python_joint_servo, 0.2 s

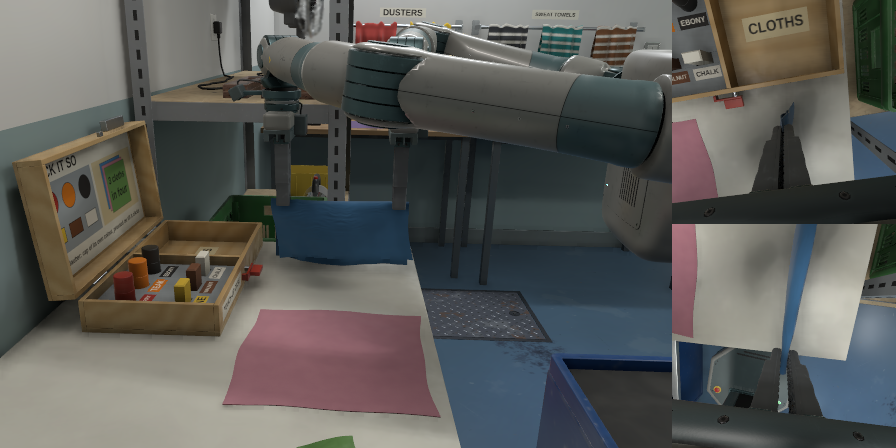R joints 104 31 -95 121 -78 86 -96, 485 -94 138, 0 0 -100, 10 -100 0, 10. L joints 97 -2 -90 57 96 -94 64, 702 -74 138, 0 1 -100, 10 -99 -1, 2. Torso joints 608. Base. Camera 444 941 426, 15 -94 -31, -99 -16 1
right.servo_j([1.819, 0.534, -1.650, 2.108, -1.365, 1.503, -1.679])
right.gripper.move(0.010)
left.servo_j([1.692, -0.029, -1.569, 0.986, 1.670, -1.640, 1.118])
left.gripper.move(0.002)
torso.move(0.608)
base.move(0.000, 0.000, 0.000)

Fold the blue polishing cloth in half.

right.servo_j([1.824, 0.537, -1.648, 2.105, -1.359, 1.509, -1.684])
right.gripper.move(0.007)
left.servo_j([1.695, -0.038, -1.567, 0.972, 1.671, -1.643, 1.113])
left.gripper.move(0.003)
